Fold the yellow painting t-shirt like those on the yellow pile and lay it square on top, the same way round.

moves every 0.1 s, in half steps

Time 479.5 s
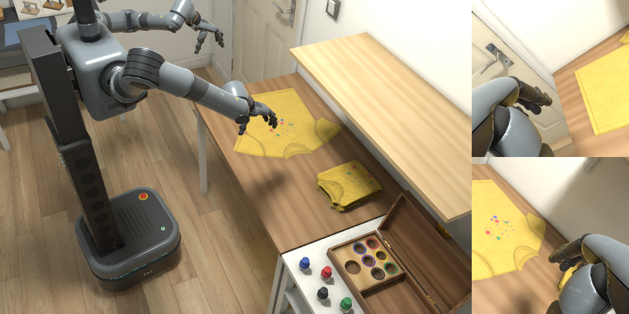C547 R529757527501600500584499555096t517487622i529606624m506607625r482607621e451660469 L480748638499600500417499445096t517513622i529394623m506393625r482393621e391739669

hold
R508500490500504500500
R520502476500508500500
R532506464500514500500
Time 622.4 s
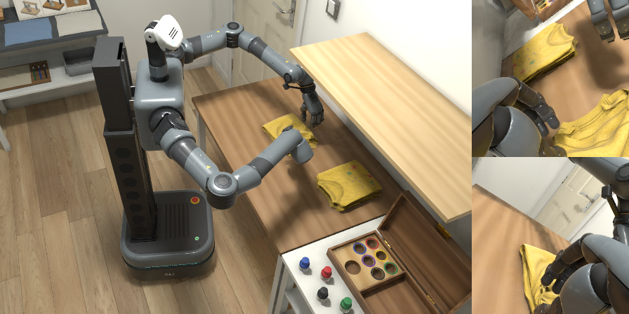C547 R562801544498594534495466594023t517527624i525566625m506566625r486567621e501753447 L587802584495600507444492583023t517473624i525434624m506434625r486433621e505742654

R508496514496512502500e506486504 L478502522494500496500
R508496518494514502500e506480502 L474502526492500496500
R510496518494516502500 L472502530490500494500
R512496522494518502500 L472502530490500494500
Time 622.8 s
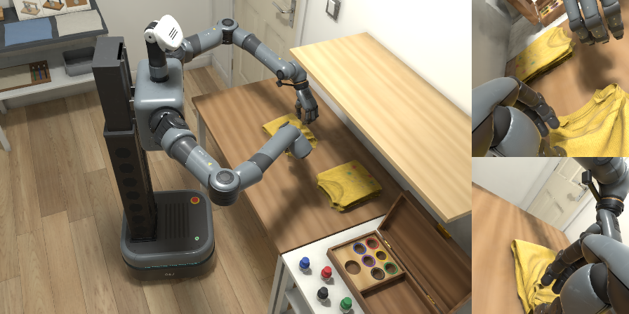C547 R564800547499595531506469595023t517527624i525566625m506566625r486567621e503750448 L582802590499600501444499583023t517473624i525434624m506434625r486433621e499743662

R514498524494520502500 L468504532490500494500e460494540
R514500526494522502500 L466504534490500494500
R514498528494522502500 L466502538490500494500
R514498530492522504500 L466502538490500494500
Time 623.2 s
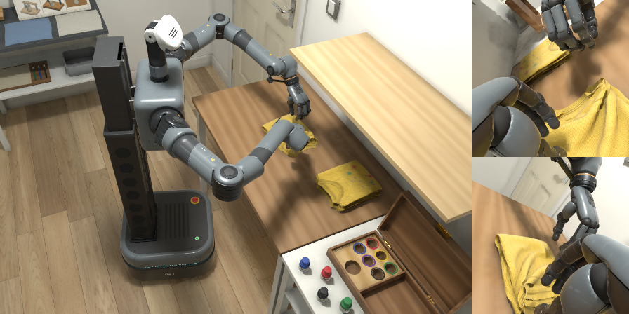C547 R567800553502597526521474594023t517527624i525566625m506566625r486567621e506747451 L575803597505600494444508583023t517473624i525434624m506434625r486433621e489742671

R514500532492524504500 L466504536488500494500
R514500532492526502500 L466504536488500494500
R514500534492526502500 L466504536490500494500
R514502536492526502500 L466502536490500494500
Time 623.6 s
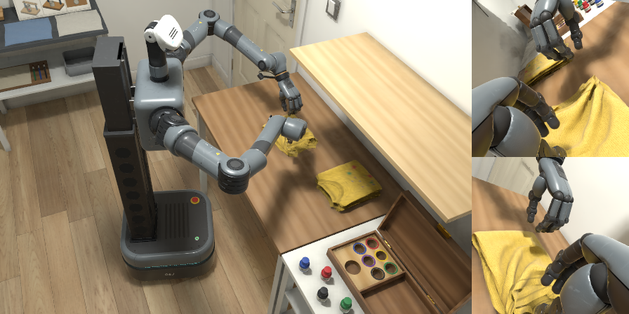C547 R571800560503598520539481590023t517527624i525566625m506566625r486567621e511745456 L568804605510598486445518581023t517473624i525434624m506434625r486433621e477742679

R514504536492526502500 L468504534490500494500
R514506538492526504500 L472504532490500494500
R512506538492526504500 L474502528492500494500
R512506538494526502500 L476502526492500496500
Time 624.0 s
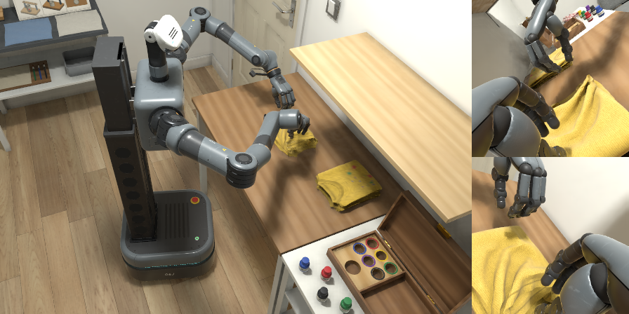C547 R573801567503599514555487583023t517527624i525566625m506566625r486567621e517746463 L562804611515597479446525580023t517473624i525434624m506434625r486433621e467741683

R512506538494524502500 L478502524492500496500
R510508536492522502500e528506544 L482502520
R510508536492522502500 L490502510498500498500
R508508536494522502500
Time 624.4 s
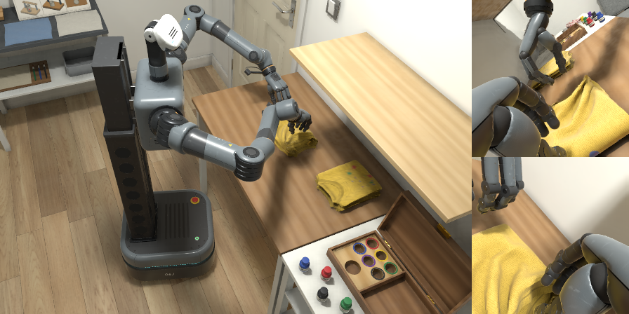C547 R576802576503600507570493571023t517527624i525566625m506566625r486567621e522748472 L558804616518595475447531579023t517473624i525434624m506434625r486433621e461740684

R506510532494520502500
R508508530494518502500
R506506528494516502500
R504506526496516502500
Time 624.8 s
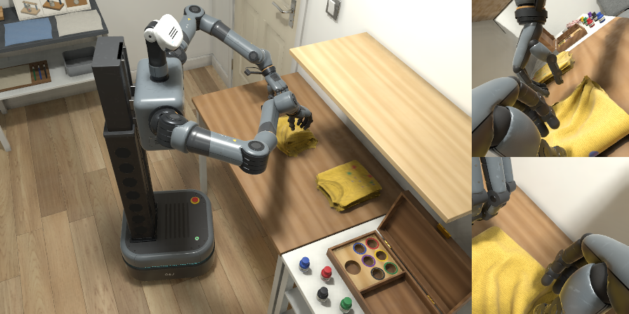C547 R577804582501600503579497561023t517527624i525566625m506566625r486567621e526750481 L558805615518595475447531579023t517473624i525434624m506434625r486433621e461740684

R504506524496514502500
R504506518496510500500
R502502510
R500500502500502500500
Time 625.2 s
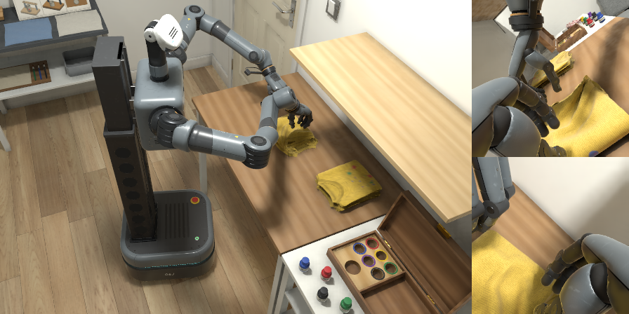C547 R578806587500600500584500554023t517527624i525566625m506566625r486567621e528751487 L558805616518595475447531579023t517473624i525434624m506434625r486433621e461740684

hold
hold
hold
R500504500
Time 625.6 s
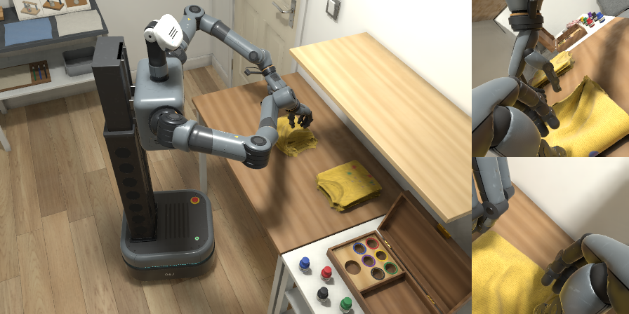C547 R578806587500600500585500553023t517527624i525566625m506566625r486567621e528751487 L558805615518595475447531579023t517473624i525434624m506434625r486433621e461740684

R500510500
R500512500
R500510500
R498510500
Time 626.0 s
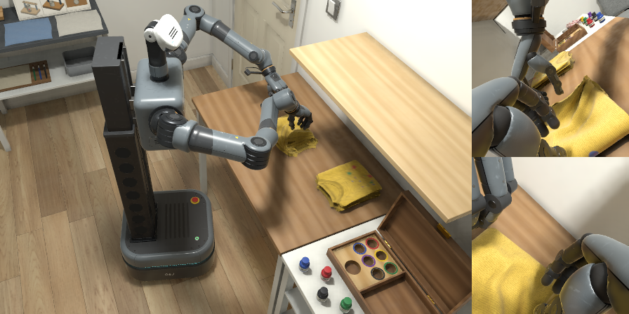C547 R578808587500600500585500553023t517527624i525566625m506566625r486567621e528752487 L558805615518595475447531579023t517473624i525434624m506434625r486433621e461740684

R498512500
R500512500
R500512500
R500512500
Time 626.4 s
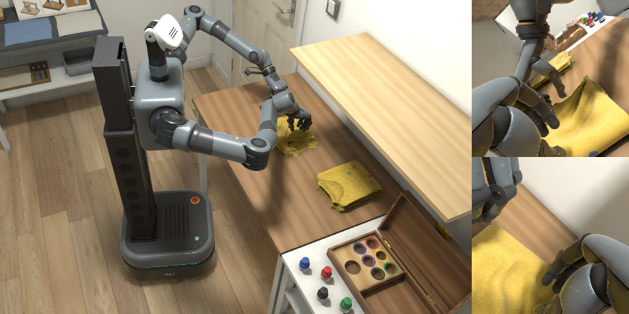C547 R578811587500600500585500553023t517527624i525566625m506566625r486567621e528754487 L558805615518595475447531579023t517473624i525434624m506434625r486433621e461740684

R500512500
R500510500
R500510500
R500510500e500498500
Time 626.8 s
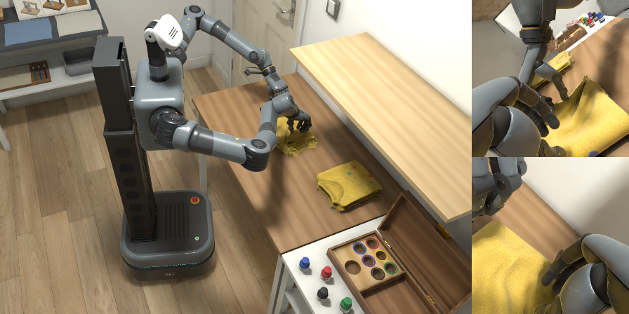C547 R578813587500600500585500553023t517527624i525566625m506566625r486567621e528755488 L558805615518595475447531579023t517473624i525434624m506434625r486433621e461740684

R500510500
R500510498
R498512498
R500512500
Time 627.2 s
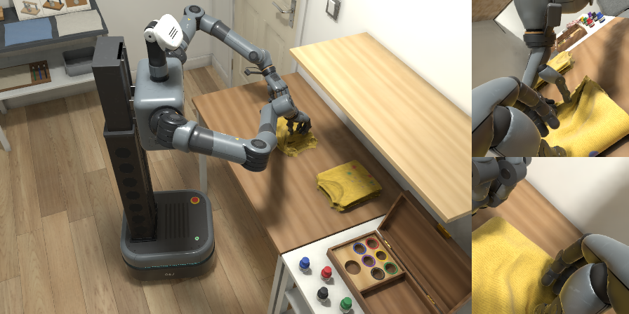C547 R578816587500600500585500553023t517527624i525566625m506566625r486567621e528756488 L558805615518595475447531579023t517473624i525434624m506434625r486433621e461740684

R500512500
R500510500
R500510500
R500512500
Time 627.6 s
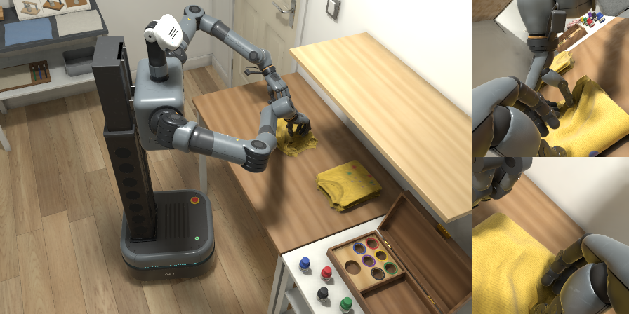C547 R578818587500600500585500553023t517527624i525566625m506566625r486567621e527757488 L558805615518595475447531579023t517473624i525434624m506434625r486433621e461740684

R500512500
hold
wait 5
R498500498t500497500i500504500m500504500r500504500
Rt500491500i501509500m500509500r499509500
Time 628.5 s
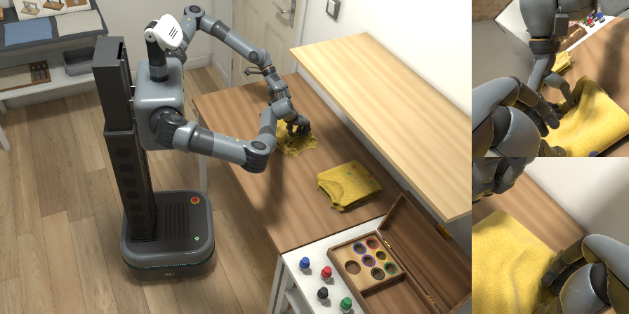C547 R578819587500600500585500553023t517527624i525566625m506566625r486567621e527758488 L558805615518595475447531579023t517473624i525434624m506434625r486433621e461740684

R496500496t500486500i501514500m500514500r499512500
R496502496t500482500i502517500m500517500r499514500
R498502496t500480500i502518500m500518500r499516500
R498500496t500480500i502520500m500519500r498519500
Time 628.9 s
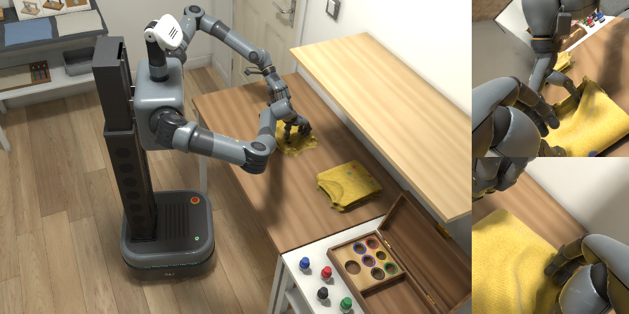C547 R578820586500600500585500553054t517512624i527582625m506582625r484581621e527758487 L558805615518595475447531579023t517473624i525434624m506434625r486433621e461740684

R496500496i502518499m500513500
R496500496t500493500i501514498
R498500496i501508498r500503500
R498500496i500503499r500499500
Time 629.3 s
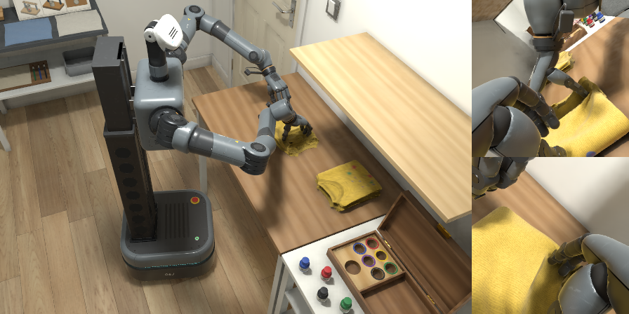C547 R577820585500600500585500553089t517495624i529603624m506598625r483597621e527758486 L558805615518595475447531579023t517473624i525434624m506434625r486433621e461740684

R496500496t500506501i500495502m500498500r500496500
R496500496t500512502i499489503m500496500
R496502496t501518502i499486503m500494500
hold
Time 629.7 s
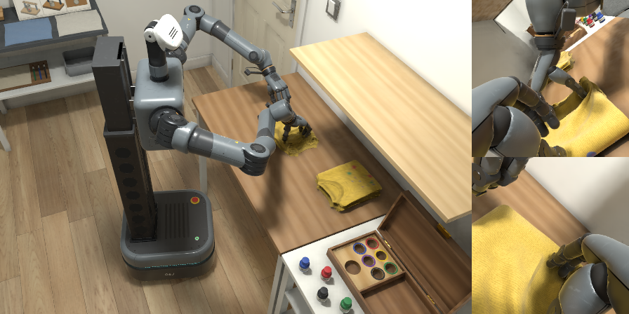C547 R576820584500600500585500553072t517505626i528595626m506594625r483594621e527758485 L558805615518595475447531579023t517473624i525434624m506434625r486433621e461740684

R496500496t500507500i500496500r500499500
R496500496t500499499i500500499r500498500
R498500496t500494499i500502499m500501500
R498500496t500493499i500503499r500497500
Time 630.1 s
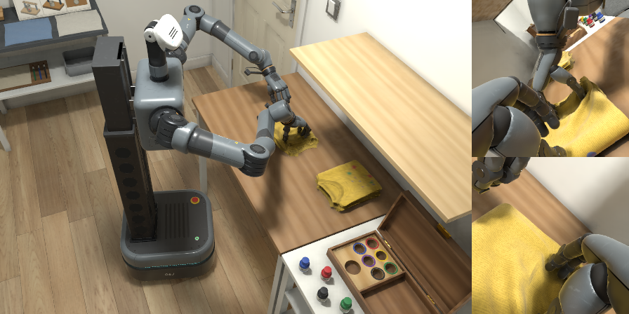C547 R576820584500600500585500553065t517510625i528591626m506592625r483592621e526758484 L558805615518595475447531579023t517473624i525434624m506434625r486433621e461740684

R496500496t500493499m500499500r500497500
R496500496t500494499m500499500
R496500496i500501499
Rr500499500
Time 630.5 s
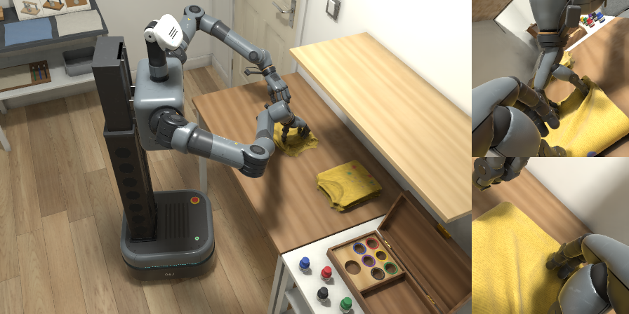C547 R575820583500600500585500553073t517503624i528594625m506592625r484590621e526758483 L558805615518595475447531579023t517473624i525434624m506434625r486433621e461740684

R498500498t500498500
Rr500499500
Rr500499500
R500498500t500499499
R500492500
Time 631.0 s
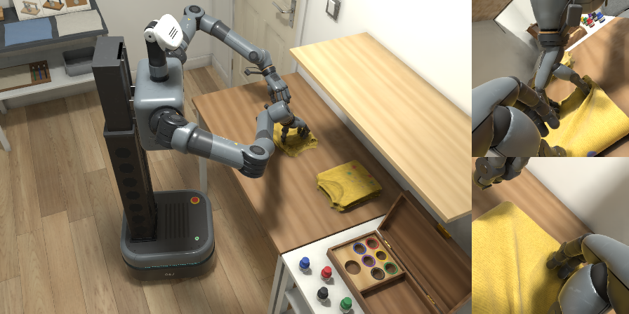C547 R575820583500600500585500553074t517502624i528594625m506592625r484588621e526758483 L558805615518595475447531579023t517473624i525434624m506434625r486433621e461740684

R500484498
R500478496m500499500r500499500
R498474494t500501500i500499500r500498500
R496470490t500498500i500501500m500503500r499506500e498474486
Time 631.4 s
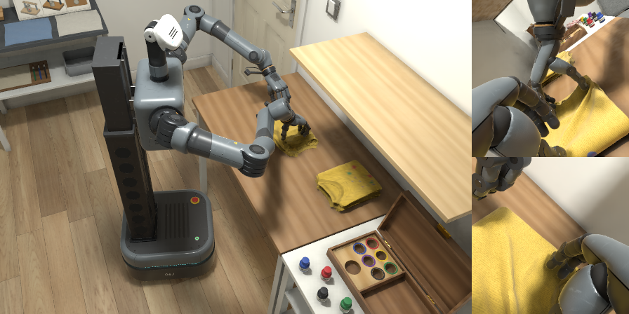C547 R574815582500600500585500553075t517501623i528594625m506592625r484588621e526756482 L558805615518595475447531579023t517473624i525434624m506434625r486433621e461740684

R496468486t500494500i500504500m500507500r499511500e498474486
R494468480m500506500r499510500
R492468474
R492468468
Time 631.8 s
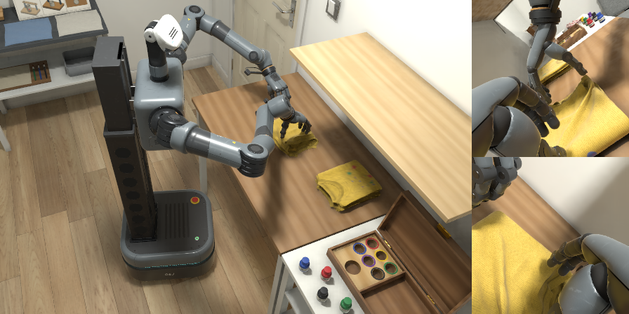C547 R573808578500600500585500553085t517495623i528598625m506598625r483598621e525751477 L558805615518595475447531579023t517473624i525434624m506434625r486433621e461740684

R490470464
R488474460
R488474458
R488478458
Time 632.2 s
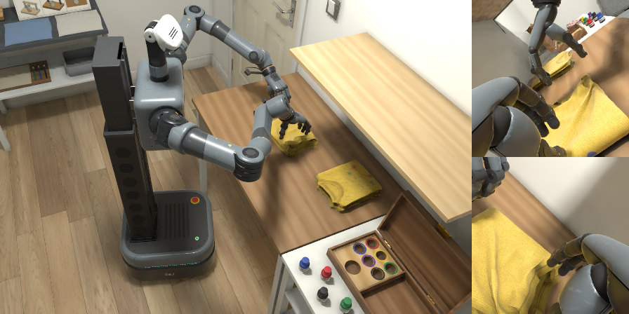C547 R571803570501600500585499553086t517495623i528598625m506598625r483598621e520747469 L558805615518595475447531579023t517473624i525434624m506434625r486433621e461740684

R488482460
R490486464
R492490470
R494494484
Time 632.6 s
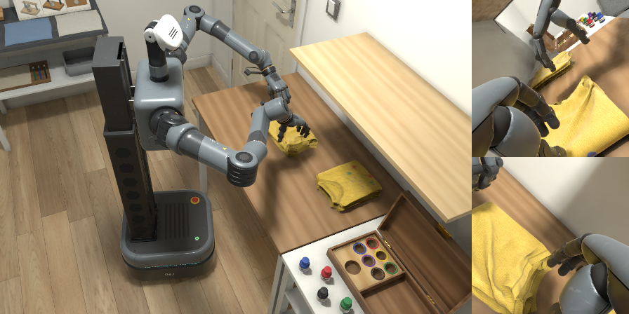C547 R568799561500600500585499553086t517495623i528598625m506598625r483598621e516745462 L558805615518595475447531579023t517473624i525434624m506434625r486433621e461740684

hold
L500500502
hold
L500500500t500502500i500497500m500498500r500498500
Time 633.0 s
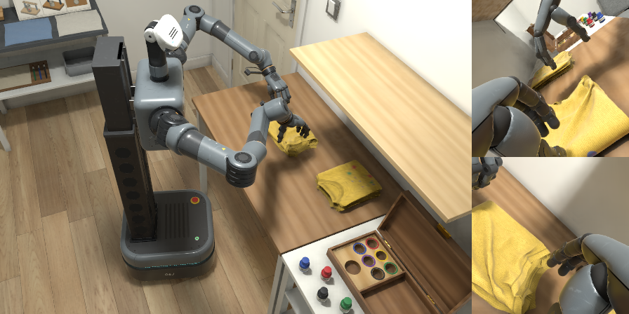C547 R568799561500600500585500553086t517495623i528598625m506598625r483598621e515745461 L558805616518595475447531579023t517473624i525434624m506434625r486433621e461740684

L500504498t500508500i501492500m500492500r499492500
L502508496
L502510494
L502510496500502502500
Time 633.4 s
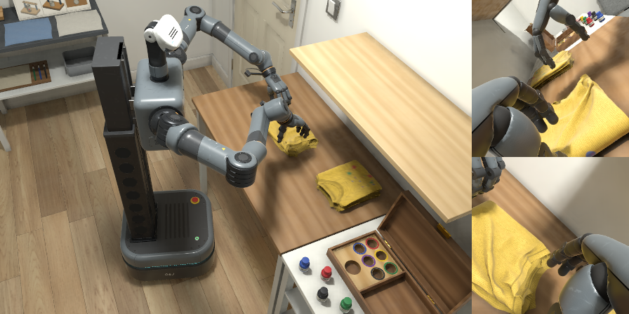C547 R568799561500600500585500553086t517495623i528598625m506598625r483598621e516745461 L558806615518595475447531579036t517480624i526427625m506427625r485426621e462741684

L502510496
L502510496
L502510494
L502508494
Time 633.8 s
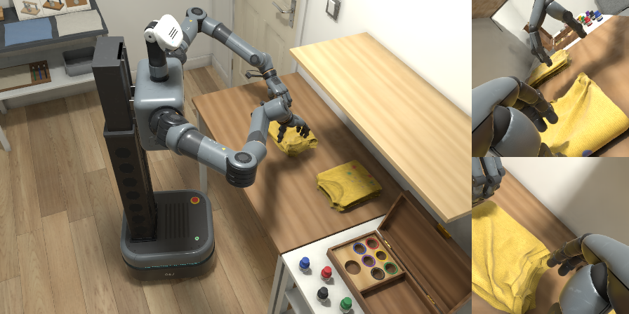C547 R568799561500600500585500553086t517495623i528598625m506598625r483598621e516745461 L558808614517595475447530579038t517481624i526426625m506426625r485425621e464743684

L502508496
L502510496
L500512496
L500510496
